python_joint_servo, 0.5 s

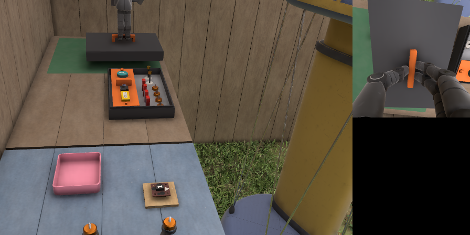R joints 75 92 -106 106 -60 -8 29, 446 -730 927, 0 0 -100, 31 95 0, 10, tips 0 -16 176, 15 17 178, -15 16 178. Torso joints 910. Base. Camera 1038 614 1412, -48 -71 -52, -85 52 7
arm.servo_j([1.316, 1.612, -1.845, 1.846, -1.052, -0.135, 0.509])
arm.gripper.move(0.010)
arm.move_thumb(0.000, -0.016, 0.176)
arm.move_index(0.015, 0.017, 0.178)
arm.move_middle(-0.015, 0.016, 0.178)
torso.move(0.910)
base.move(0.000, 0.000, 0.000)

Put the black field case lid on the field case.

arm.servo_j([1.325, 1.559, -1.765, 1.992, -1.168, -0.183, 0.307])
arm.gripper.move(0.000)
arm.move_thumb(0.000, 0.007, 0.165)
arm.move_index(0.015, 0.001, 0.171)
arm.move_middle(-0.015, -0.002, 0.171)
